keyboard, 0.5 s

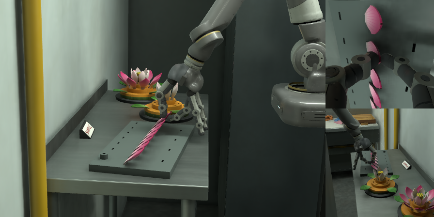R 29 451 1691, -40 91 10, 88 41 -23, 1, tips 0 -13 176, 30 123 159, 0 11 178, -30 122 159. Base. Camera 527, 1 25 97, 100 -2 0

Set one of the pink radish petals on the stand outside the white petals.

> d2 r35 w5 e4 x1 thumb 0 1 0 index 0 -6 4 middle 0 -1 0 ring 0 -11 8
